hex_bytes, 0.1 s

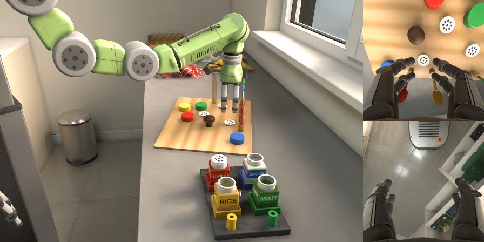R -351 371 341, 0 100 0, 77 0 64, 126, tips 18 -74 147, 18 74 147, -18 74 147, -18 -74 147. L 153 429 943, -1 100 -1, 18 2 98, 36, tips 18 26 147, 18 -26 146, -18 -26 146, -18 26 146. Base. Camera 508, -1 46 89, 100 2 0

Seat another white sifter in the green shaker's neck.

8007FB8008008008000008008008008008008008008008008008008008077F680D800800800B74800800800800800800800800800800800800800800800
